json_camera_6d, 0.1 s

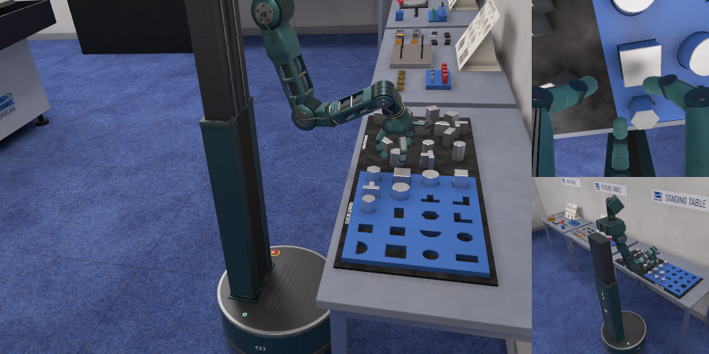R 421 -69 1569, 9 86 51, -81 36 -46, 57, tips 0 -37 152, 32 18 152, -32 18 152. Base. Camera 1708, -10 -85 -51
{"arm": {"position": [0.421, -0.069, 1.569], "rotation": [0.579, 0.367, -0.728, -0.810, 0.361, -0.462], "gripper": 0.057, "thumb": [0.000, -0.037, 0.152], "index": [0.032, 0.018, 0.152], "middle": [-0.032, 0.018, 0.152]}, "base": [0.000, 0.000, 0.000]}

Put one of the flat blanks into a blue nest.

{"arm": {"position": [0.424, -0.105, 1.628], "rotation": [0.658, 0.333, -0.675, -0.747, 0.404, -0.528], "gripper": 0.058, "thumb": [0.000, -0.038, 0.153], "index": [0.032, 0.018, 0.152], "middle": [-0.032, 0.019, 0.152]}, "base": [0.000, 0.000, 0.000]}
